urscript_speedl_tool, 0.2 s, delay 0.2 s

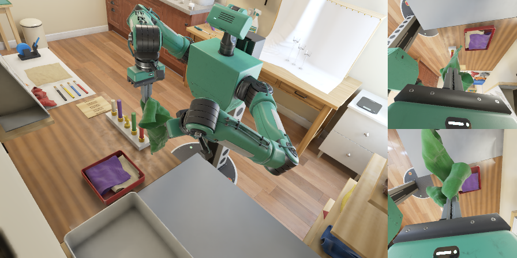R -93 492 667, 0 100 0, -75 0 -66, 2. L 18 521 549, -26 80 54, -90 0 -43, 2. Base. Camera 1727, 10 67 74, 99 -14 0

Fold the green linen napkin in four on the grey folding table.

speedl(in_tool([-0.001, 0.001, -0.003, 0.00, 0.00, 0.00]), a=5) # right
rq_move(254) # right
speedl(in_tool([0.001, 0.003, -0.003, -0.02, 0.03, -0.01]), a=5) # left
rq_move(255) # left
set_base([0.000, 0.000, 0.00])
